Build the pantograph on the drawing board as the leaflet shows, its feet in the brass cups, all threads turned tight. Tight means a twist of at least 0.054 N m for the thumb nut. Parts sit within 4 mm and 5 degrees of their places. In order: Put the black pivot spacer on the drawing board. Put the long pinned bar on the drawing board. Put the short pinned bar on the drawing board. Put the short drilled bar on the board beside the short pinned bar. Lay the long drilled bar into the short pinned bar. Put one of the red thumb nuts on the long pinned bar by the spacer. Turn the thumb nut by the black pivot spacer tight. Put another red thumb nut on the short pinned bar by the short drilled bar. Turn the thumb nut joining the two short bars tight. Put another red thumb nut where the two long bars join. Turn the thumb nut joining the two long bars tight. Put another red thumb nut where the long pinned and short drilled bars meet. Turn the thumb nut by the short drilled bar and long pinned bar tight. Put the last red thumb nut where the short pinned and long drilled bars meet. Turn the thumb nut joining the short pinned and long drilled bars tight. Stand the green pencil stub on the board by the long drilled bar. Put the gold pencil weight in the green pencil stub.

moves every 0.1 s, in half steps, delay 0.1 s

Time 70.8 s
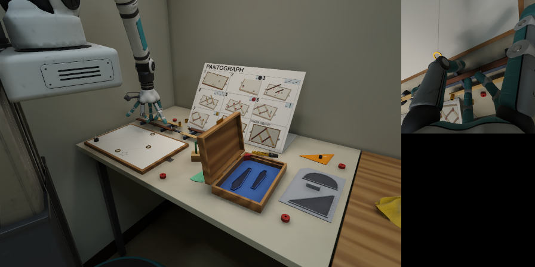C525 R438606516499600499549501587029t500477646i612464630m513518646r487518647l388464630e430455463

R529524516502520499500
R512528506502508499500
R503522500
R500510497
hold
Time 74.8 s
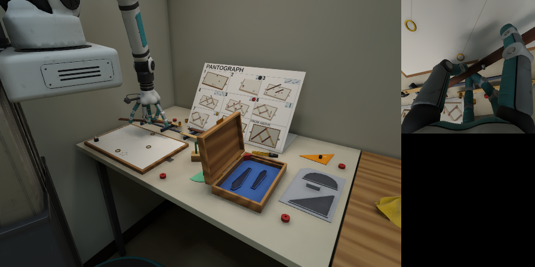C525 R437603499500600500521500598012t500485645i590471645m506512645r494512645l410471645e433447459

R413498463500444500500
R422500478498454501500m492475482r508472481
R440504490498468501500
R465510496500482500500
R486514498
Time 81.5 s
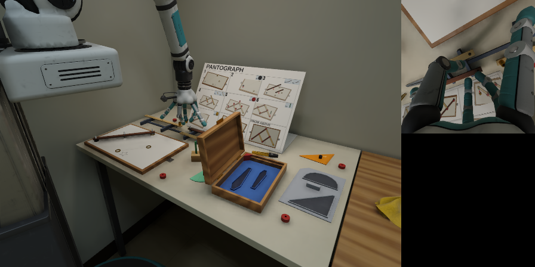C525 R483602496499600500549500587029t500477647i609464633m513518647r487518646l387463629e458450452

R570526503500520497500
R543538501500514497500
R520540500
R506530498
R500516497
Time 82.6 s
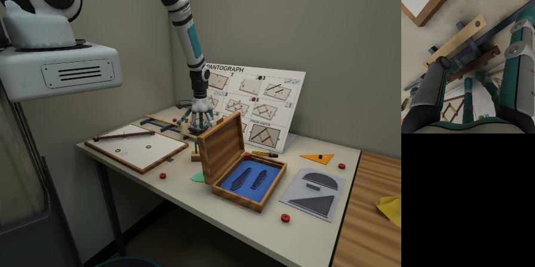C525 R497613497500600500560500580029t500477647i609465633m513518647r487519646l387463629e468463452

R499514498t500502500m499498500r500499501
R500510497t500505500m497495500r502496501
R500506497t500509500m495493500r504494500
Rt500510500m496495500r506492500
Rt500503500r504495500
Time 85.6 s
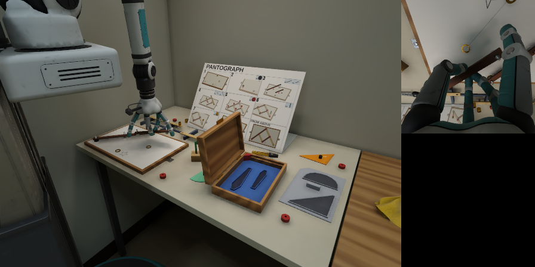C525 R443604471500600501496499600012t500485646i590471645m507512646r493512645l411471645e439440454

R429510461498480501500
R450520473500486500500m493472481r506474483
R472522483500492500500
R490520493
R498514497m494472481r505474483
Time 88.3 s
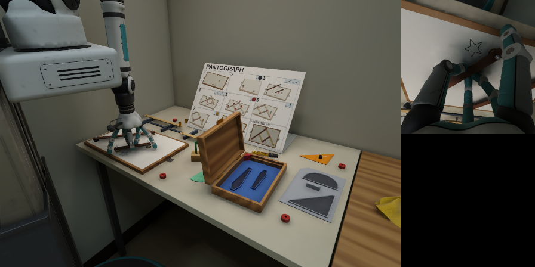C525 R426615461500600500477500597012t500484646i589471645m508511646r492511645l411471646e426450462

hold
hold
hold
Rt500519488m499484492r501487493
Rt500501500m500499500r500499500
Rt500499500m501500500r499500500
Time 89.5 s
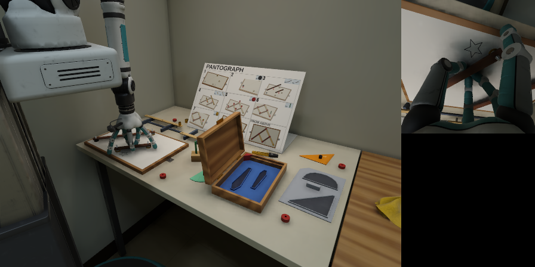C525 R426615461500600500477500597019t500480646i590471645m509514645r491514645l411471645e427450462

Ri513496492m503503501r498502501l483494488
R499496498t500500501i512496491l490497492
R499484498i510497492r500500501l493498494
R503470500i507498494l495499496
R518450504500506500500
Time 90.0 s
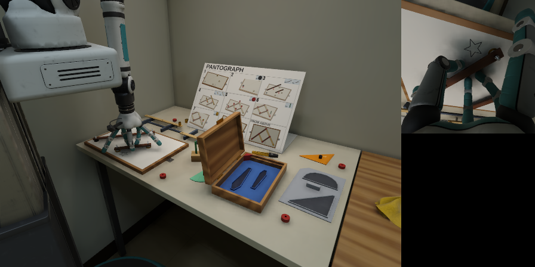C525 R426614461500600500477500597030t500477647i609465633m514519646r487518646l391465632e426449461

R536438511500516500500
R563450521500526500500
R585470531500534500500
R601488539500540500500
R611496542500546500500
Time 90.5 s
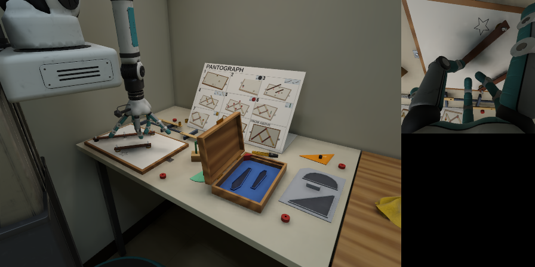C525 R439602466500600500495500600030t500477647i612464630m514519646r487519647l387464630e436438454

R615498541500548500500
R615498541502546499500
R614498540502546499500
R610500538499546498500
R596506536499540498500
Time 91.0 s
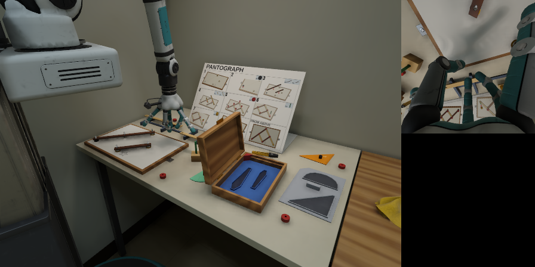C525 R469602478499600500537500593030t500477647i612464630m514519646r487519647l387464630e456442449

R579518529502532499500
R553532518502522499500
R529542509502512499500
R511536504
R503524500
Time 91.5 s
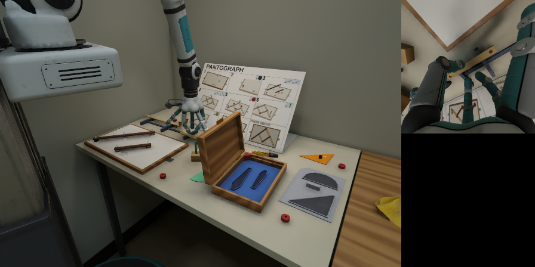C525 R488608485499600500560500580030t500477647i612464630m514519646r487519647l387464630e465453450

R500510497
R499502496500500500500
hold
hold
R499504498
R499512498
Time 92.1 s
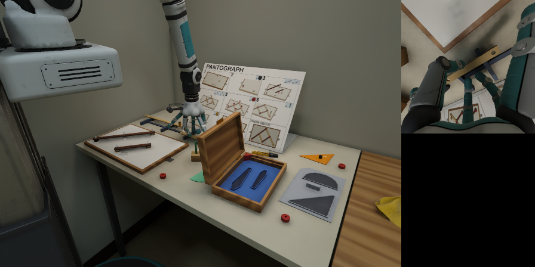C525 R488612485500600500561500580030t500477647i612464630m514519646r487519647l387464630e466456450

R499516498
R500514497t500502500m499499501r501498500
R500510497t500506500m497496501r503496500
R500506497t500509500m495494500r505493500
R499502498t500508500m494492500r506491500
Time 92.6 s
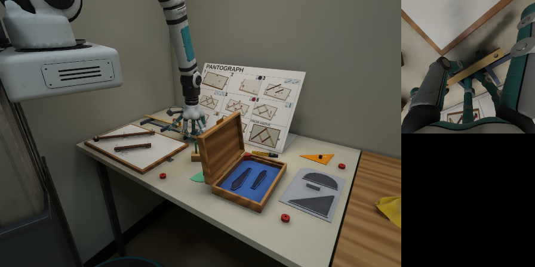C525 R488616485500600500561500580027t500479647i612464630m513518647r487517647l387464630e467459451

Rt500506499m496495499r504495499
Rt500508496m497494497r504494496
Rt500521486i496501504m491486489r510485488l503501502
Rt500530477i494502505m485478481r515477480l506502505
Rt500531475i494502505m485476480r515475479l506502505
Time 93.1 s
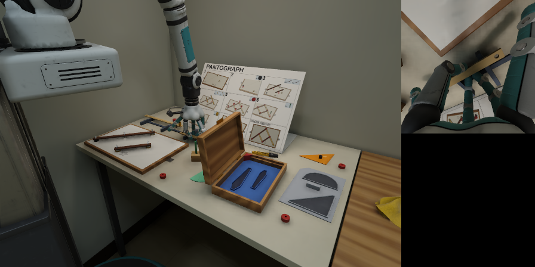C525 R488616485500600500561500580015t500485647i612464630m508513647r492513647l388464630e467460452

Rt500532474i494502505m487475480r513474480l506502505
Ri494502505r512474480l506502505
Ri494502504l506502504
Ri494502504m488474480r511473480l506502504
R500496497i496501503l507502504
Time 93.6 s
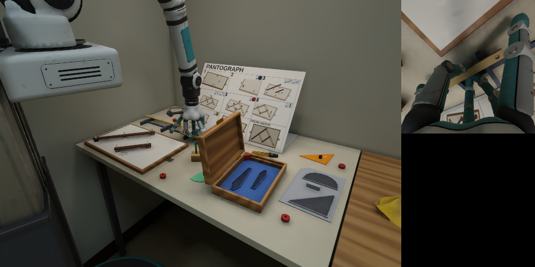C525 R488616486500600500561500580013t500486646i602467639m506513646r494513646l398467638e467460452

R499484498i494502503m489474480l507502504
R496470498499502498500i496501502l507502504
R482450496499506498500i499500501r510472479l507502503
R463440490500510500500i497501502m490473480
R436452488500518500500i498501501
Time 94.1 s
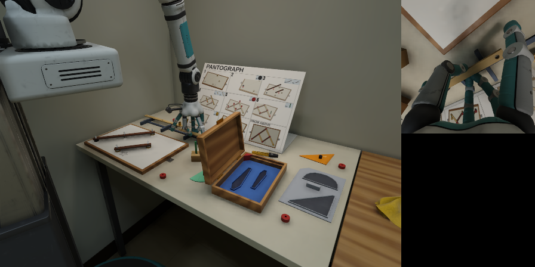C525 R487611485500600500562500578013t500486646i596469642m506513646r494513646l408470644e465454451

R415472483500524500500i501500499l501500501
R401488484500530500500i501500499r509472480
R397496482501536502500i499500500m491473481
R394500481501538502500
R394498481500538500500t500532474i497501502r508472480
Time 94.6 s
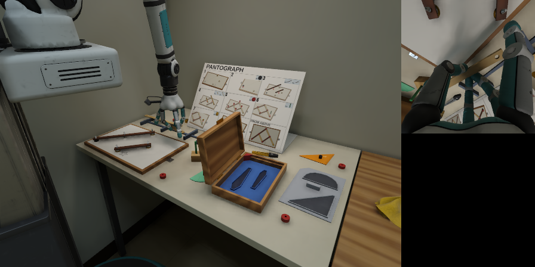C525 R464604482501600500579499561012t500486646i594470643m507513645r494513646l411471645e452444452

R393498480500538500500i496501502m492473481
R393498480501540502500
R394498481501540502500i499500500r507472481
R396498480501538502500i499500500
R400498482500534500500
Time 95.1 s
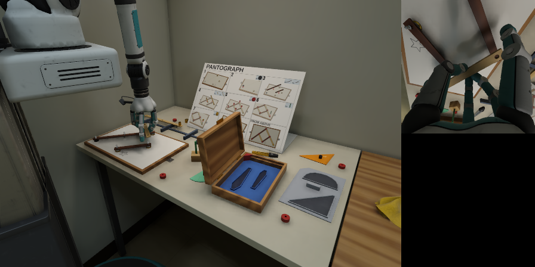C525 R435604477501600500596499529012t500485646i590471645m507512645r493512645l411471645e432441456

R405498483498530501500t500533473m493474482
R425500486501522502500
R448502486501514502500
R472506493500508500500m494474482r506472481
R490510497
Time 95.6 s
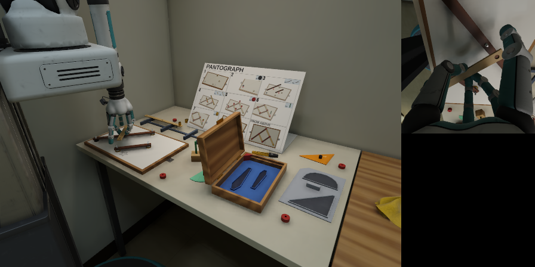C525 R413604473500600500600500506012t500485646i589471645m507512645r493512645l411471645e415441457

R499510498
R500506497m495474483r505472482
R500504497
hold
Rm496474484r505472482
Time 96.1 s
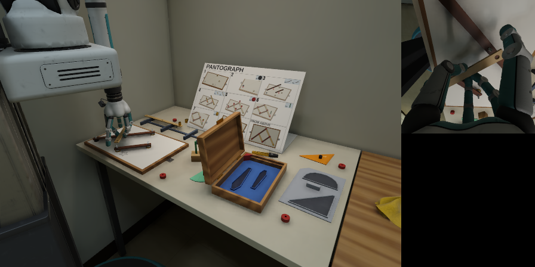C525 R412606473501600500600499505012t500485646i589471645m507512645r493512646l411471645e413443458

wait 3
Rm497474484r504472482
hold
hold
R495502496t500534472m498474484r503472482
R490506497500498500500
R492510496
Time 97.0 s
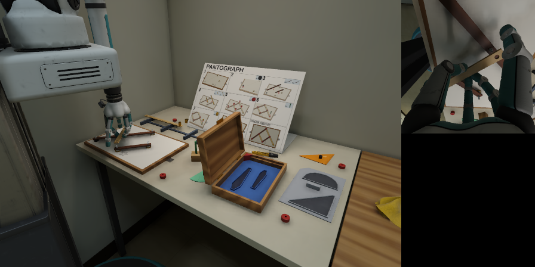C525 R411607473501600500600499505012t500485646i589471645m507512645r493512645l411471645e413443458

R496514498
R499516498m499474485r502472483
R500518497
R500516497
R500514497
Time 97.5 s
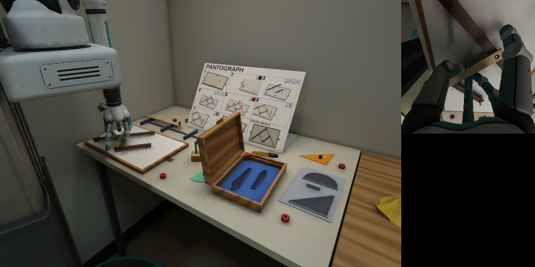C525 R411612473500600500600500505013t500485646i589471645m507512645r493512646l411471645e412447460

R499510498
R499504498m500474485r501472483
R500500497
hold
hold
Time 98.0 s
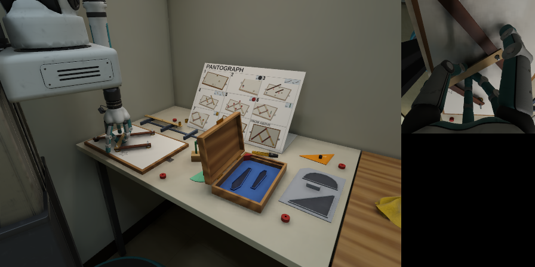C525 R410613473500600500600500506013t500485646i589471645m507512645r493512645l411471645e412450461

Rt500527480m497480489r503478488
Rt500510494m499493497r501493497
Rt500499500m501500500r499500500
Rm501500500r499500500
Rm501500500r499500500
Rt500500499m501500499r499500499
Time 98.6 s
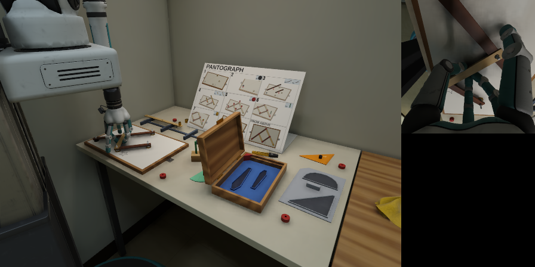C525 R411613473500600500600500506016t500482647i589471645m508513646r492513646l411471645e412450461

Rt500498499m502502499r498502499
Rt500495500i508498496m505505500r495505500l492497496
Rt500494500i513496492m506505501r494505501l487496492
Rt500497500i513496492m504503501r496503501l487496492
R500496500i513496491l487496491
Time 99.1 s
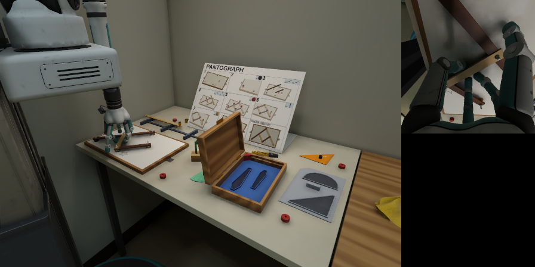C525 R410614473500600500600500506027t500478647i595469642m512517646r488517646l405469642e412450461

R500484500i509497493l489497492
R503468500501498502500i508497494l491497493
R514450515501492502500i506498495
R527442533498486501500
R543456558498476501500l499500499
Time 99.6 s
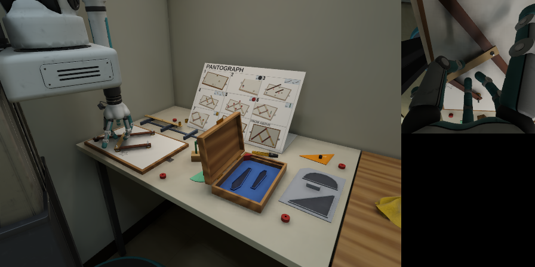C525 R412607474500600501600500508030t500477646i612463630m514518646r487518646l388464630e413444458

R560480578500466500500i503499497
R572494594500460500500
R577498600500456500500
R578498602502454499500
R577498600502454499500
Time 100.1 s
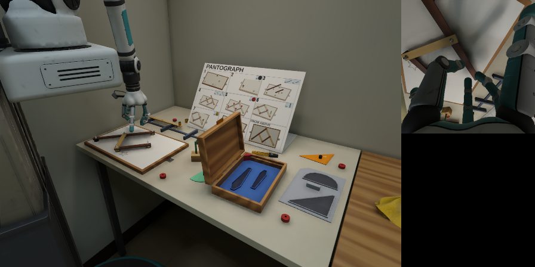C525 R427602496499600500592501538030t500477646i612464630m514518646r487518646l387464629e426444459

R575498601502454499500
R573498598502456499500
R567504587502462499500
R556514573502468499500
R537532550502478499500
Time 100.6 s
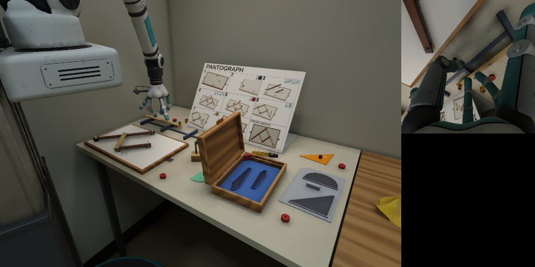C525 R447602523500600500569500572030t500477646i612463630m514518646r487518646l387464629e437457463

R521542529502488499500
R508538511
R501524502502498499500
R500512497
hold
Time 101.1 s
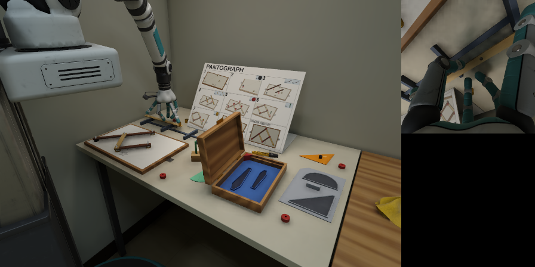C525 R453611531500600500561500580030t500477646i612463630m514518646r487518646l387464629e439471466

hold
R498498497
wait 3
R498496497
hold
hold
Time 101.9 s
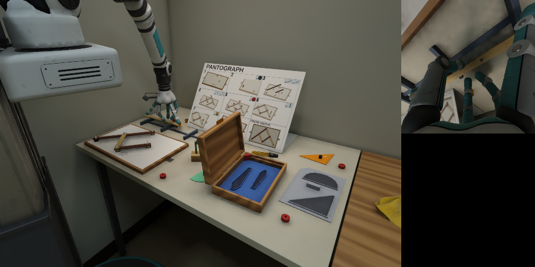C525 R453612531500600500561500580030t500477646i612463630m514518646r487518646l387464629e439471466

hold
R500504497
R500512497
R500516497
R500516497t500501500i501500499m499500500r501499500
R499510498t500505500m497497500r503497500
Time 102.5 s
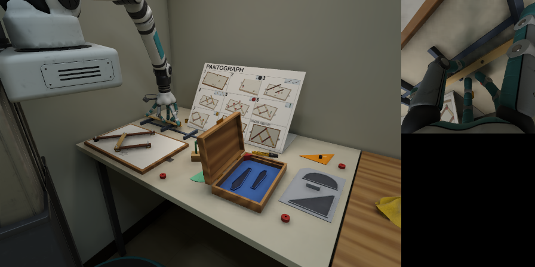C525 R453614531500600500561500580030t500477646i612463630m514518646r487518646l387464629e439473466

R498506497t500508500m495494500r505494500
Rt500510500m494492500r506492500
R500498497t500504499m499497499r502497499
Rt500515490i499500500m493489492r508488491l504501503
Rt500527479i497501503m487480483r514480482l506502505
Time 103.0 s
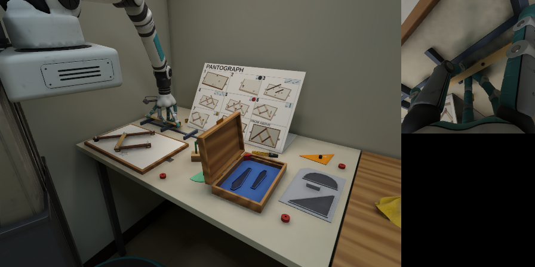C525 R453616531500600500561500580018t500483648i611464631m509514647r491514648l387464629e439475466

Rt500531474i495502504m484477480r515476479l506502505
Rt500530476i495502504m487478482r512477482l506502505
Ri495502504m487477482r511476482l506502505
Ri494502504m488476482l506502504
Ri494502504l506502504
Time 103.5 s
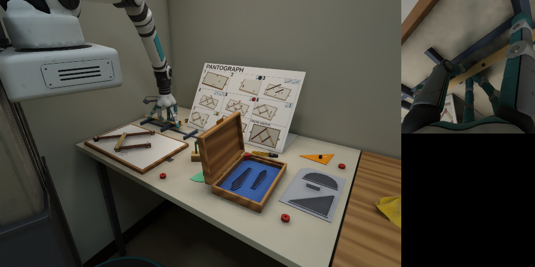C525 R453616531500600500561500580013t500486645i604467637m507513644r494513644l396466636e439475466

Rr510475482l507502504
R499494498i495501503m489476482l507502504
R498484497l507502504
R498470494500502500500i496501502r510475482l507502503
R497448480500506500500
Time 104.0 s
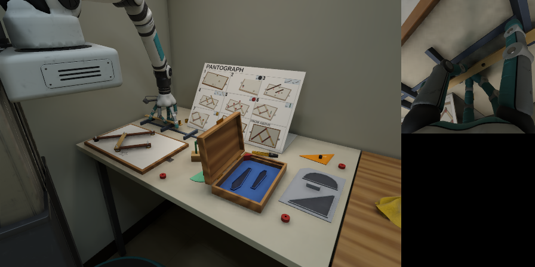C525 R453615531500600500561500580013t500486645i596469642m507513644r494513644l406469642e439474466

R497434462500510500500i498501501m490475482r509475482l503501502
R494444438500516500500i497501501r509474482
R490468416498522501500
R486486401498530501500i497501501r508474482
R486494394500536500500
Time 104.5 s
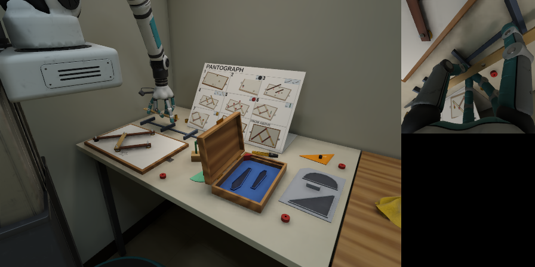C525 R452603519500600500570500572012t500485645i591470644m507513644r494513644l411471645e439456462

R486496391500538500500
R486498391498540501500m491475482
R486498391498540501500
R486498391500538500500m492475483r508474483
R486498391500538500500
